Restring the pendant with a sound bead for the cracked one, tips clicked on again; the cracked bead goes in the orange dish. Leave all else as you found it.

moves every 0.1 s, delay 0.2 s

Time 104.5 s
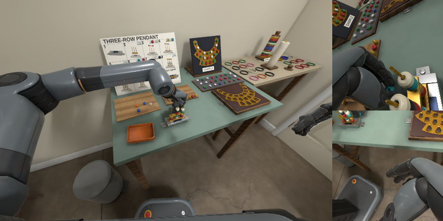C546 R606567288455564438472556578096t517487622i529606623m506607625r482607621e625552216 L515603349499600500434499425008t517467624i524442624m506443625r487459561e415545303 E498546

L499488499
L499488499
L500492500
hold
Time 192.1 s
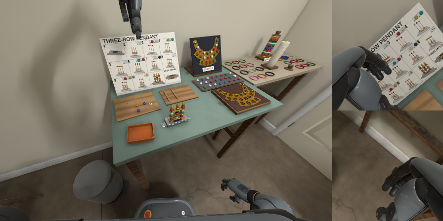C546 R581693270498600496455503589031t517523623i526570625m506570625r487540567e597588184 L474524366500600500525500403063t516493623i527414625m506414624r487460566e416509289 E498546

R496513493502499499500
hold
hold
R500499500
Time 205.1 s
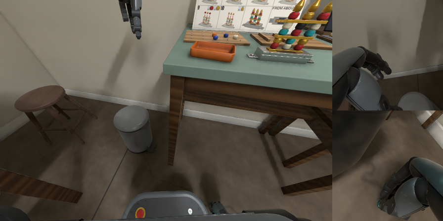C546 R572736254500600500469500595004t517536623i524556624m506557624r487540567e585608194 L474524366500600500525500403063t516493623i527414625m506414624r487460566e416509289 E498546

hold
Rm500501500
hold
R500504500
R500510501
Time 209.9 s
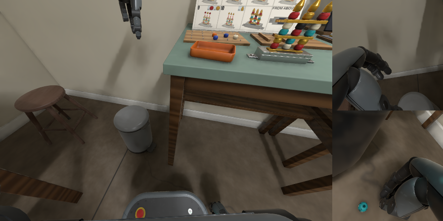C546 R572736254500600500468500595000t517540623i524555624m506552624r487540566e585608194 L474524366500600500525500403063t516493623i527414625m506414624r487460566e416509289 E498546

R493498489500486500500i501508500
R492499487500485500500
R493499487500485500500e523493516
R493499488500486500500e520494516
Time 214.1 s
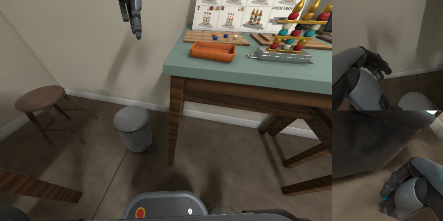C546 R567736246500600500439500580007t517535624i524557624m506560625r487541559e599604203 L474525366500600500525500403063t516493623i527414625m506414624r487460566e416509289 E498546

R504485507500501500500
R504480509500502500500r500500501
R504478511500502500500t500504499m500497499
R505477513500503500500
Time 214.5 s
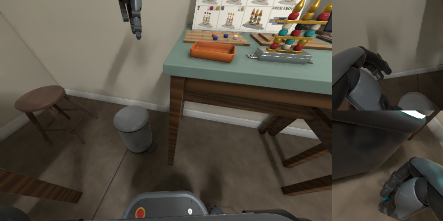C546 R568730249500600500441500580008t517534624i524557624m506560625r487541560e599601199 L474525366500600500525500403063t516493623i527414625m506414624r487460566e416509289 E498546

R505476514500503500500t500506498i500498499m500496498r500500499
R504473516500503500500
R504470519500504500500e487492479
R504468521500505500500m500496499
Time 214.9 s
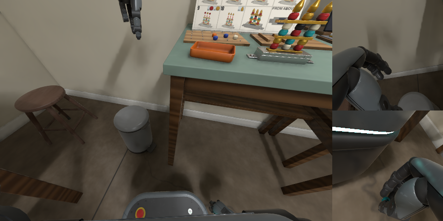C546 R570719255500600500444500583007t517535623i524557624m506560624r487541560e597596192 L474525366500600500525500403063t516493623i527414625m506414624r487460566e416509289 E498546

R504469521500505500500
R504469521500505500500
R504470520500504500500
R503473517501503500500
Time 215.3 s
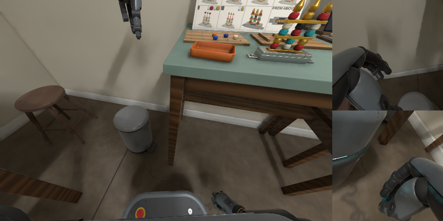C546 R572706264500600500450500587007t517535623i524557624m506560625r487541559e591594184 L474524366500600500525500403063t516493623i527414625m506414624r487460566e416509289 E498546

R502479514500503500500
R501489508500502500500
hold
R500500500m500495498r500501499
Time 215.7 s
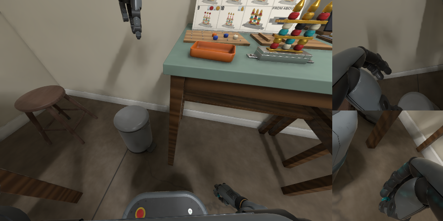C546 R573697271500600500454500589007t517535623i524557624m506560625r487541559e589593182 L474524366500600500525500403063t516493623i527414625m506414624r487460566e416509289 E498546

Rt501504499
hold
R500498500 L500498500
R500495500e495497498 L500495500e500495500
R500491500e495493499 L500491500e499491500
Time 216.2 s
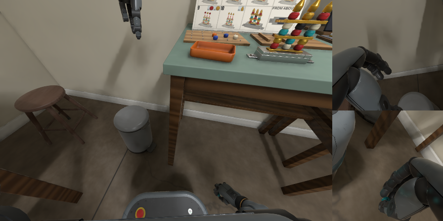C546 R573697271500600500454500589007t517535623i524557624m506560625r487542559e589593182 L474524366500600500525500403063t516493623i527414625m506414624r487460566e416509289 E498546

R500488500e498488500 L500488500e499487500
R500485500e500484500 L500485500e500484500
R500481500e500481500 L500481500e500481500
R500478500e500479499 L500478499e500479500
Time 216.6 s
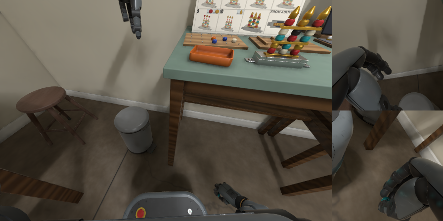C546 R573697271500600500454500589007t517535623i524557624m506560625r487542559e588594181 L474524366500600500525500403063t516493623i527414625m506414624r487460566e416509289 E498546

R500475500e500477499 L500475500e501478500
R500474500e500476498 L500473500e502477500
R500475500e500477499 L500475500e501477500
R500479500e500478500 L500479500e500479500
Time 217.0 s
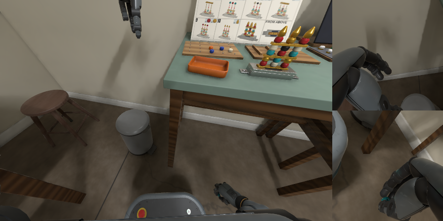C546 R573695271500600500454500589007t517535623i524557624m506560625r487542559e588592181 L474523366500600500525500403063t516493623i527414625m506414624r487460566e416507289 E498546

R500479500e501478500 L500479500e500479500
R500480500e500480500 L500480500e500479500
R500479500e500480500 L500480499e500479500
R500479500e500479500 L500479500e500479500
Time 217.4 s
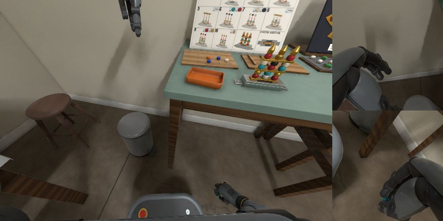C546 R573695271500600500454500589007t517535623i524557624m506560625r487542559e588592181 L474523366500600500525500403063t516493623i527414625m506414624r487460566e416507289 E498546

R500479500e500479500 L500479500e500479500
R500479500e500479500 L500479500e500479500
R500479500e500479500 L500480500e500479500
R500478500e500479500 L500478500e500479500
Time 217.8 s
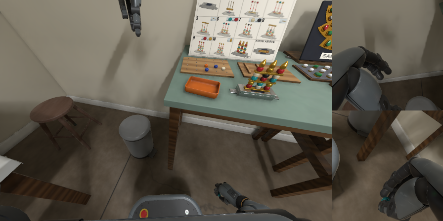C546 R573695271500600500454500589007t517535623i524557624m506560625r487542559e588592181 L474523366500600500525500403063t516493623i527414625m506414624r487460566e416507289 E498546

R500480500e500479500 L500479500e500480500
R500480500e500480500 L500480500e500479500
R500480500e500480500 L500481500e499480500
R500480500e500480500 L500480500e499480500
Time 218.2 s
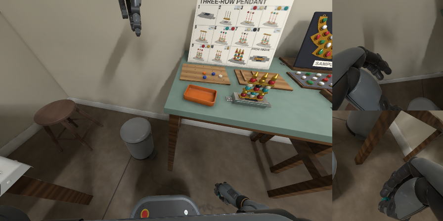C546 R573695271500600500454500589007t517535623i524557624m506560625r487542559e588592181 L474523366500600500525500403063t516493623i527414625m506414624r487460566e416507289 E498546

R500479500e500479500 L499478500e500479500
R499479500e500479500 L499479500e500479500
R500478500e500478500 L500478499e500479500
R500479500e500479500 L500479499e500479500
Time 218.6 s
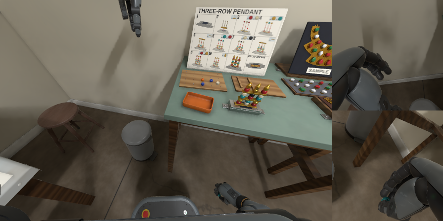C546 R573695271500600500454500589007t517535623i524557624m506560625r487542559e588592181 L474523366500600500525500403063t516493623i527414625m506414624r487460566e416507289 E498546

R500481500e500480501 L500481500e500480500
R500480500e500480500 L500480500e500479500
R500479500e500479500 L500479500e501479500
R500478500e500479500 L500478500e501479500
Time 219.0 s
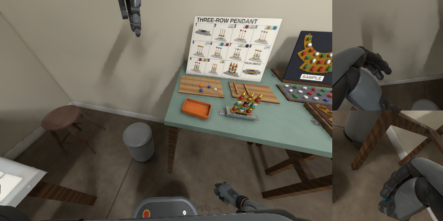C546 R573695271500600500454500589007t517535623i524557624m506560625r487542559e588592181 L474523366500600500525500403063t516493623i527414625m506414624r487460566e416507289 E498546

R500479500e500479500 L500479500e501480500
R500481500e500481501 L500481500e500481500
R500481500e500480500 L500480500e500480500
R500480500e500479500 L500479500e500479500
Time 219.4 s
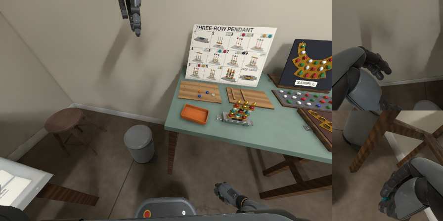C546 R573695271500600500454500589007t517535623i524557624m506560625r487542559e588592181 L474522366500600500525500403063t516493623i527414625m506414624r487460566e416507289 E498546

R500479500e500479500 L500479500e500479500
R500479500e500479500 L500480500e500480500
R500480500t499504499m500495497e500480500 L500481500e500480500
R500480500e500480500 L500480500e500480500
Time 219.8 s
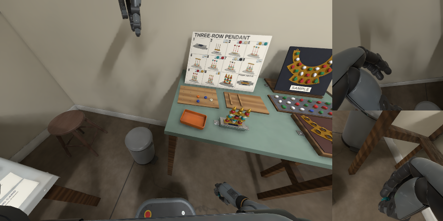C546 R573695271500600500454500589007t517535623i524557624m506560625r487542559e588592181 L474523366500600500525500403063t516493623i527414625m506414624r487460566e416507289 E498546

R500481500e500480500 L500480500e500480500
R500483500e500482501 L500483500e498481500
R500487500e500484502 L500487500e497483500
R500491500e500489502 L500491500e498488500
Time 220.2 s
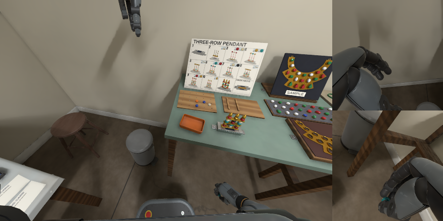C546 R573695271500600500454500589007t517534623i524556624m506559624r487542559e588592181 L474523366500600500525500403063t516493623i527414625m506414624r487460566e416507289 E498546

R500494500e500493500 L500494500e499494500
Re500497499
hold
hold
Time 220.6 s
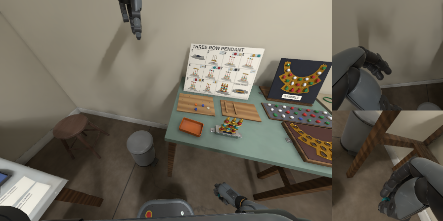C546 R573697271500600500454500589007t517534623i524556624m506559624r487542559e588594182 L474525366500600500525500403063t516493623i527414625m506414624r487460566e416509289 E498546

R500499500
R500497500 L500497500
R500493500e500493500 L500493500e500493500
R500489500e500488500 L500489500e499488500
R500486500e500485500 L499485499e499484500
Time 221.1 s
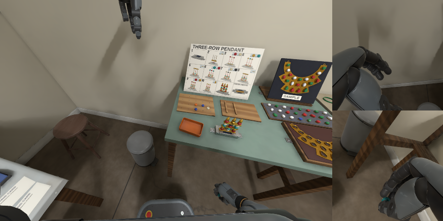C546 R573696271500600500454500589007t517534623i524556624m506559624r487542559e588593181 L474524366500600500525500403063t516493623i527414625m506414624r487460566e416509289 E498546

R500482500e500482500 L499482499e500482500
R500477500e500479499 L500478500e501479500
R500474500e500477498 L500475500e502478500
R500475500e500477498 L500474500e502478500
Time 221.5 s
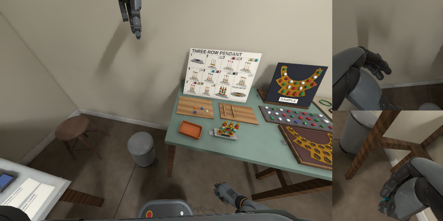C546 R573696271500600500454500589007t517534623i524556624m506559624r487542559e588593181 L474524366500600500525500403063t516493623i527414625m506414624r487460566e416509289 E498546

R500478500e500478500 L500477500e501478500
R500478500e500478500 L500479500e500478500
R500478500e500478500 L500479500e500479500
R500479500e500479500 L500478500e500479500
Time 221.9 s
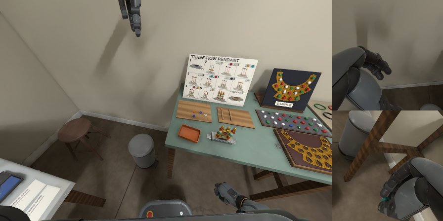C546 R573695271500600500454500589007t517534623i524556624m506559624r487542559e588593181 L474523366500600500525500403063t516493623i527414625m506414624r487460566e416508289 E498546

R500479500e500479500 L500478500e501479500
R499480500e500479500 L500480500e500479500
R500479500e500479500 L500479500e500479500
R500479500e500479500 L500479500e500479500
